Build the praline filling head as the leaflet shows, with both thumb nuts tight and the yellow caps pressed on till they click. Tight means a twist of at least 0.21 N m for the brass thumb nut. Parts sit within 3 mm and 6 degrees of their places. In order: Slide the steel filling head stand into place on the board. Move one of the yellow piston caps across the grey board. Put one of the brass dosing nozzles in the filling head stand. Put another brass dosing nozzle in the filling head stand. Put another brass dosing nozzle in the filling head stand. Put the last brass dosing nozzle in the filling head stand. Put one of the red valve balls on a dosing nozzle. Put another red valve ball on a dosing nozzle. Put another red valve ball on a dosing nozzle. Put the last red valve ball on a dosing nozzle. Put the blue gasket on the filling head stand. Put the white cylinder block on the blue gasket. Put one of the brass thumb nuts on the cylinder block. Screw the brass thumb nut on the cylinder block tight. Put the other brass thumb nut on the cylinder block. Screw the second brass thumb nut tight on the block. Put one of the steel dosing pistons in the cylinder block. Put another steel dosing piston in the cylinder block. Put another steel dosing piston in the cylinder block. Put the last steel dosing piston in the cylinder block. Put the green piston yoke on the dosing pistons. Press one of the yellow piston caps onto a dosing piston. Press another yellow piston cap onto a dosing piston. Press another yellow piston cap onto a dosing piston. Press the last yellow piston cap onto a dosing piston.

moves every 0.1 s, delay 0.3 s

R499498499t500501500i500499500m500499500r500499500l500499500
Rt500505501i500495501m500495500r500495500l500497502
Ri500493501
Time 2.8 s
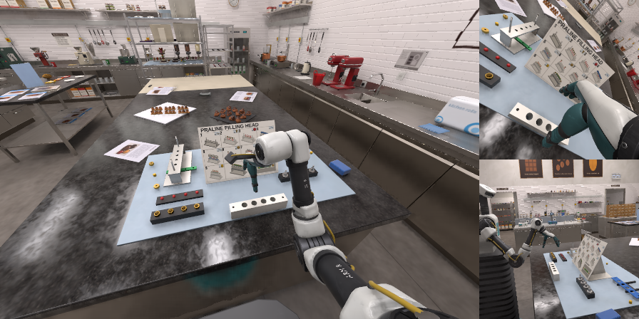C538 R511605357500600500476500597096t515488623i521606624m504606625r487607622l472604602e553618299 E486538

R499498498t500506501i500494501m500495500r500495500
Ri500497500m500495500r500496500l500497501
Rt500509502i500497501m500498501l500497502
R499498499t500501500i500501500m500499500r500498500
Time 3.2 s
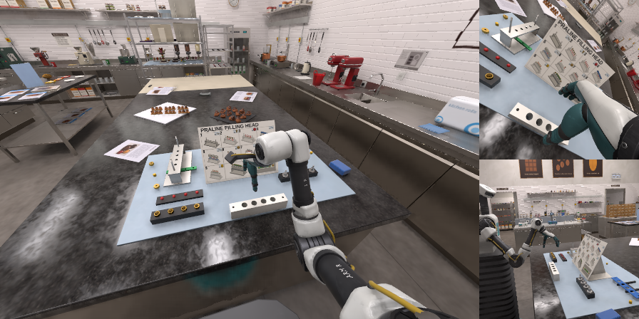C538 R511605357500600500476500597091t515494624i521598625m504601625r488601622l472602604e553618299 E486538

Rt500507501i500496501m500498500
Rt500513501i500492501m500496500
Rt500518501i500490501m500495500
R499498498t500492499i500504499m500501500
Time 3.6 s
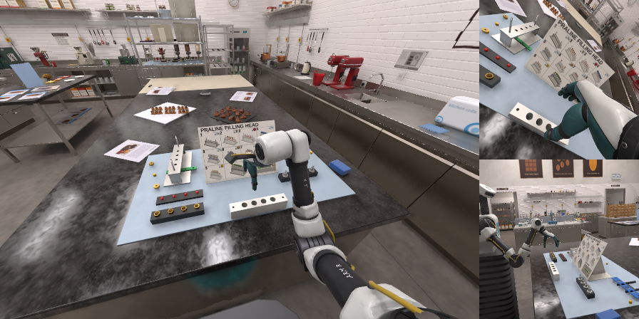C538 R511605357500600500476500597083t515499625i521596626m504598626r488598622l472599605e553617299 E486538

R498497498
Rt500486498
hold
hold
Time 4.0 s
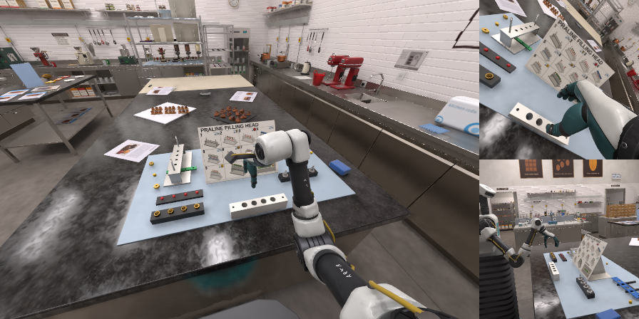C538 R511604356500600500476500597080t515501626i521595626m504597626r488598622l472598605e552617299 E486538

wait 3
R499498499501501501500
R498498500501501502500
R498498502501502503500
R497498503501503505500
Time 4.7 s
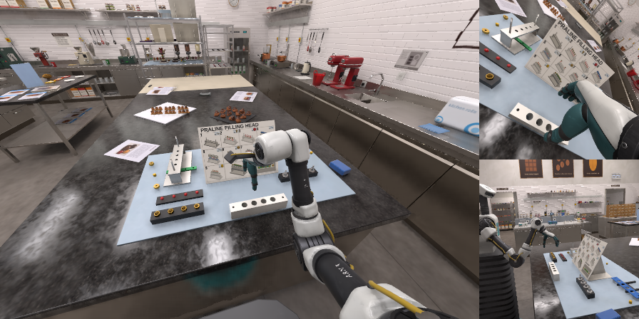C538 R511604356500600500476500597086t515496624i521597626m504597626r488598622l472598605e552617299 E486538

R496498504501504506500
R495497505501505507500
R495497506501506508500
R494496507501506510500
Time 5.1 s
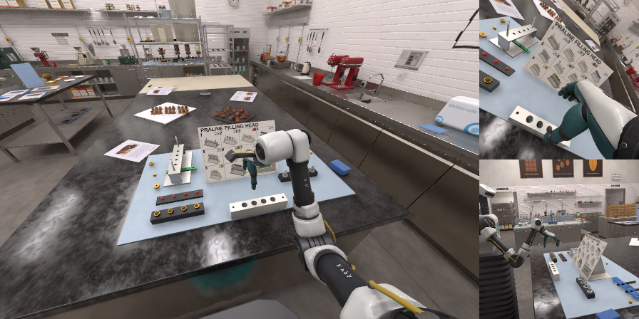C538 R511604358496600501479498598086t515496624i521597626m504597626r488598622l472598605e553617299 E486538

R494496508501507512500
R494495509501508513500
R494494510501509515500
R493493510501509516500
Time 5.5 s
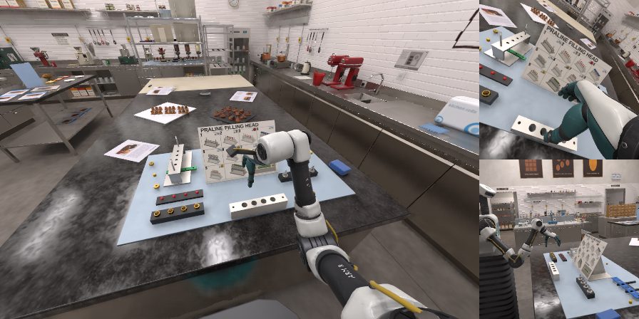C538 R508603361484599503487495599086t515496624i521597626m504597626r488598622l472598605e555617298 E486538

R493492511500510517500
R493491511500510519500
R493489512499511521500
R495488512498511523500
